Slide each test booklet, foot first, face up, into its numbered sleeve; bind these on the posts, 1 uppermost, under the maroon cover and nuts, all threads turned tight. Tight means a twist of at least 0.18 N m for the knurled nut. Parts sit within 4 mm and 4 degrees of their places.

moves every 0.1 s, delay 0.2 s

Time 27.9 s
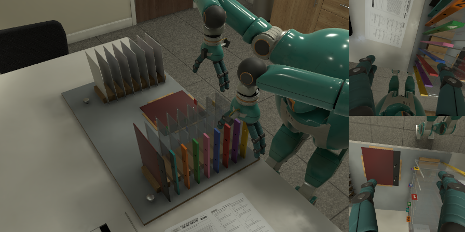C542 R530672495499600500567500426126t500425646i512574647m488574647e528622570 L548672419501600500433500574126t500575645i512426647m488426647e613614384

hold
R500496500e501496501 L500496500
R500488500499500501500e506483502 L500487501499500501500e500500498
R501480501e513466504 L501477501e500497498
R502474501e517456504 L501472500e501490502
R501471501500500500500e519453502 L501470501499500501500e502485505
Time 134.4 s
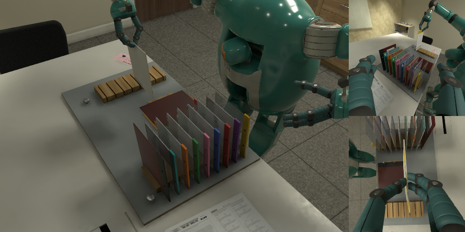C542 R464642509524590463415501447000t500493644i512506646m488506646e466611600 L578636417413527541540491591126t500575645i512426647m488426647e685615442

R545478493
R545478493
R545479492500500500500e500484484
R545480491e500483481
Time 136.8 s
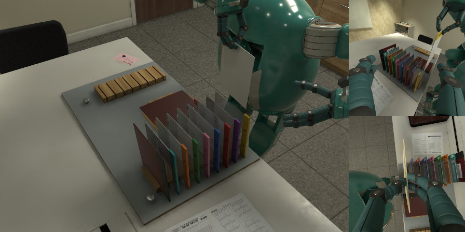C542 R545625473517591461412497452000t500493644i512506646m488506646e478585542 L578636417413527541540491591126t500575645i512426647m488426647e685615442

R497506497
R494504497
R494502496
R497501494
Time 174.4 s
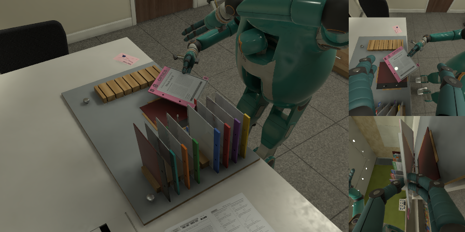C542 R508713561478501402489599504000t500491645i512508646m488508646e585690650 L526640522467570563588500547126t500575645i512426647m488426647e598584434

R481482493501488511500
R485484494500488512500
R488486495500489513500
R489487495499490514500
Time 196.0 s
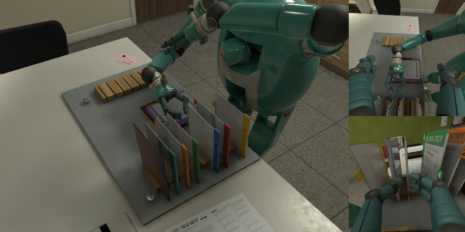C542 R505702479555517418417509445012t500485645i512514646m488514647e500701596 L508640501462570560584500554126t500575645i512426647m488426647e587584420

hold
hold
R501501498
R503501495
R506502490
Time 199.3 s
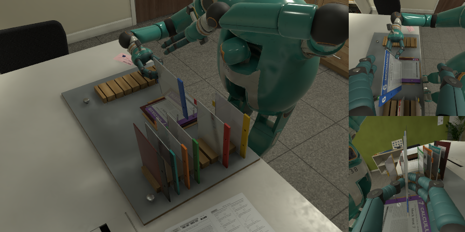C542 R481680514557517419418522447000t500490644i512508646m488507646e494685617 L508640501462570560584500554126t500575645i512426647m488426647e587584420

R503502511514501477500
R503503511515501477500
R502506511515500477500
R502510511515500477500
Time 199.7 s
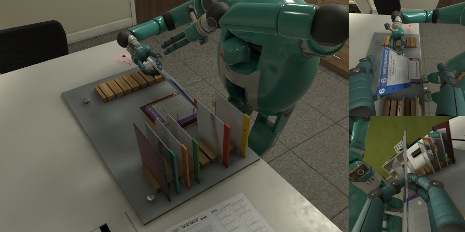C542 R481680520561515422431558457000t500490644i512508646m488507646e493679622 L508640501462570560584500554126t500575645i512426647m488426647e587584420

R503515511515500478500
R503518511514501478500
R502519511514501478500
R502520511514500478500
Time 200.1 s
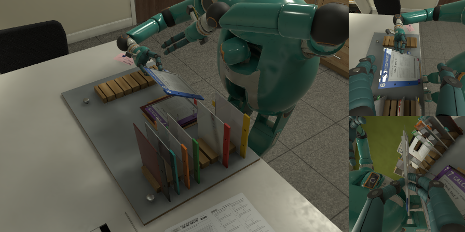C542 R482686525565511425456586474000t500490644i512508646m488507646e493675625 L508640501462570560584500554126t500575645i512426647m488426647e587584420

R502519510513500480500
R502519509512500482500e507508499
R502518507510500486500e508511498
R502517505507500490500
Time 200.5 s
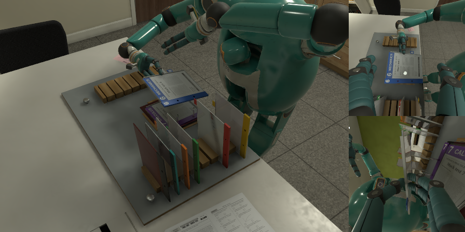C542 R483694530567506426485599494000t500490644i512507646m488507646e494675626 L508640501462570560584500554126t500575645i512426647m488426647e587584420

R501515503504500494500
R500511501501500497500
R501508500500500499500
R500505500
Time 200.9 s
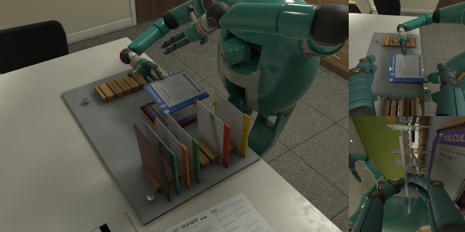C542 R484701532568504427499600504000t500490644i512507645m488507646e496679625 L508640501462570560584500554126t500575645i512426647m488426647e587584420

hold
R500501500
hold
hold
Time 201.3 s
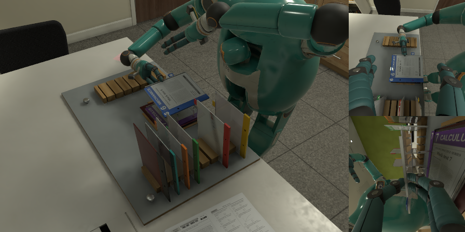C542 R484703532568503426499600504000t500490644i512507645m488507646e496680624 L508640501462570560584500554126t500575645i512426647m488426647e587584420

hold
R500501500
R500504500499501500500
R500507501
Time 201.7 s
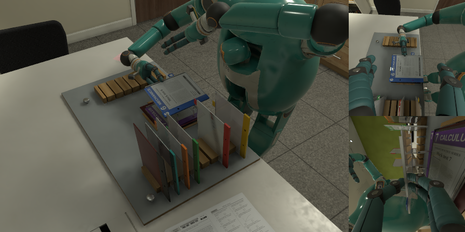C542 R484703532568503426499600504000t500490644i512507645m488507646e496680624 L508640501462570560584500554126t500575645i512426647m488426647e587584420

R500508501499501500500
R500509500
R500511500
R500511500500500500500i500480490
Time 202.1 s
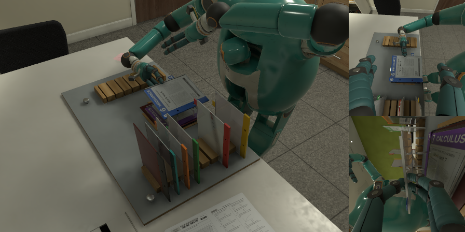C542 R484707532567503426499600503000t500490644i512507645m488507646e497681624 L508640501462570560584500554126t500575645i512426647m488426647e587584420

R500510500
R500508500
R500506500
R500503500
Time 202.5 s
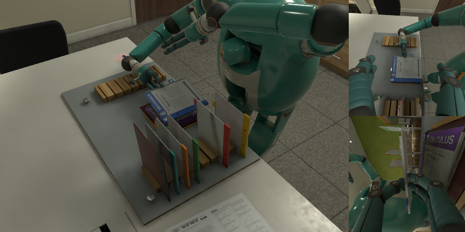C542 R484711532567503426498600503000t500490644i512507645m488507646e497683622 L508640501462570560584500554126t500575645i512426647m488426647e587584420

hold
hold
R501502500501500501500
R501505500502500502500
R501509499504500503500
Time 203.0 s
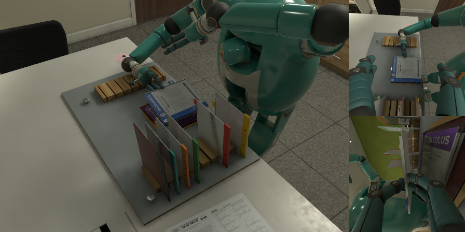C542 R484713532567503426498600503000t500490644i512507645m488507646e498684622 L508640501462570560584500554126t500575645i512426647m488426647e587584420

R501512499506500505500t500520489i500485493m500485492
R501511499508500507500t500507497i500495498m500495498
R501509499510500508500t500499500i500501500m500501500
R500506499511500510500t500498500i500502500m500502500
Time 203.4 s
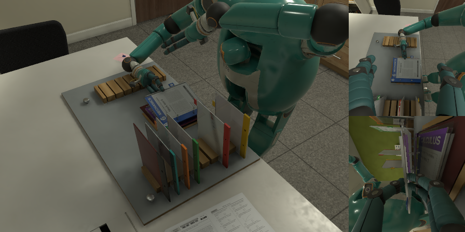C542 R484717531566512426493599510001t500490644i512507645m488507646e497683622 L508640501462570560584500554126t500575645i512426647m488426647e587584420

R501504499512500511500t500497500i500502500m500503500
R502504499512500511500
R501504499510500510500t500499500
R501502499507500508500t500501500
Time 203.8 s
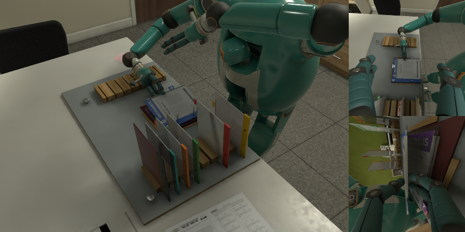C542 R484720531563534430479594526006t500487645i512510646m488510646e494677626 L508640501462570560584500554126t500575645i512426647m488426647e587584420

R500501499505500505500
R500501500i500499499
hold
hold
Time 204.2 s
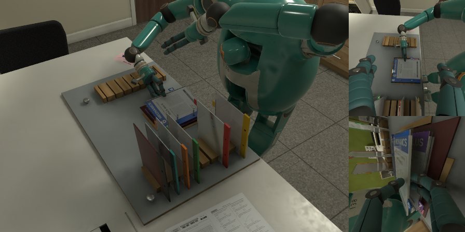C542 R484722531558549435468587537007t500487645i512512646m488512646e492671628 L508640501462570560584500554126t500575645i512426647m488426647e587584420

Ri500499499
R499500501
R497500504
R495499509
R491493514
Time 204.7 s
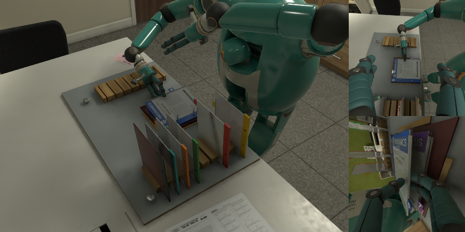C542 R484722531558550435468587537007t500487645i512512645m488512646e492671628 L508640501462570560584500554126t500575645i512426647m488426647e587584420

R488486516500499501500i500498500
R489478509498499503500i500499500m500502500
R490473498494498505500t500499500i500502501
R490474480488495510500t500498500i500503501
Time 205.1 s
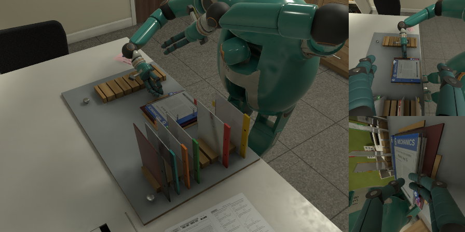C542 R480719537558550435467587537007t500487645i512511645m488512646e492668630 L508640501462570560584500554126t500575645i512426647m488426647e587584420

R489477464483494514500t500498501i500503501
R489479455481493516500
R489481452480493518500m500501500
R490482451479493518500e488520468
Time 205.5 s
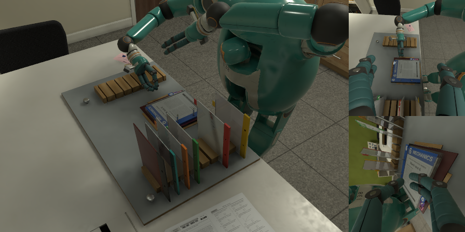C542 R476708529555547431453586520010t500486645i512513646m488513646e490668627 L508640501462570560584500554126t500575645i512426647m488426647e587584420

R490483451479493518500
R491487451480493518500
R494492450481493516500
R497499449482494515500
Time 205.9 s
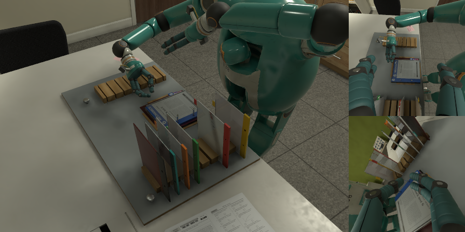C542 R471699507552538423430571488011t500485646i512514646m488514646e484677613 L508640501462570560584500554126t500575645i512426647m488426647e587584420

R499504449483494515500
R500506448483494515500
R499507448483495515500
R499507450484495514500
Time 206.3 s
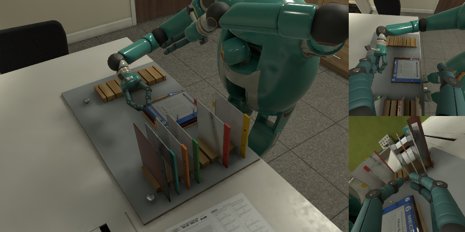C542 R469698484552529420419546463012t500485646i512514646m488514646e482687592 L508640501462570560584500554126t500575645i512426647m488426647e587584420

R499506453485495513500
R500504465489497510500
R500503478493498507500
R500502490496499504500
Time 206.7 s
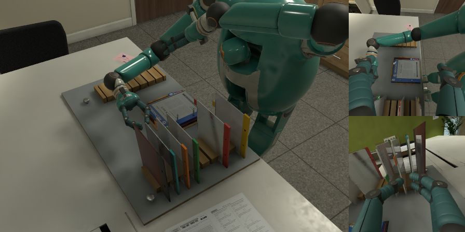C542 R469701462555519419416517448012t500485646i512514646m488514646e483690569 L508640501462570560584500554126t500575645i512426647m488426647e587584420

R500500496
hold
hold
hold
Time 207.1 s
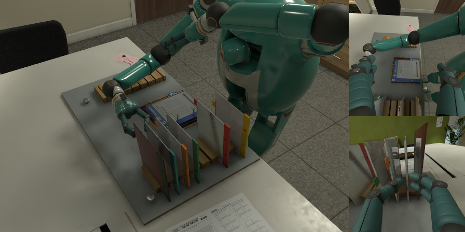C542 R470701456555517418417508445012t500485646i512514646m488514646e483690562 L508640501462570560584500554126t500575645i512426647m488426647e587584420

R501501498
R504501495
R507502490
R509502486
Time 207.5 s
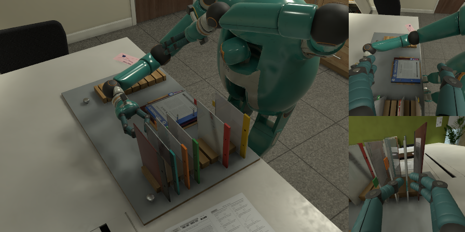C542 R470702455555517418417508445012t500485646i512514646m488514646e483690562 L508640501462570560584500554126t500575645i512426647m488426647e587584420

R510502485
R510502486t500504500i500496500m500497500
R508502489t500505500m500496500
R505501493t500505500i500495500m500496500
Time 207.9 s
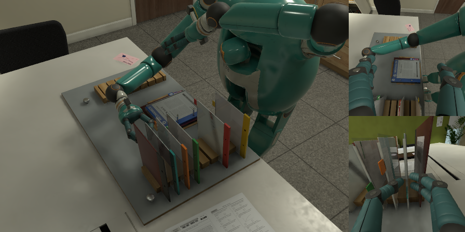C542 R474702449555517418417508445011t500485646i512514646m488514646e485690558 L508640501462570560584500554126t500575645i512426647m488426647e587584420

Rt500505500i500495500m500496500
Rt500500499i500501500m500496500
Rt500502499i500499499m500500501
Rt500513494i500491496m500493497
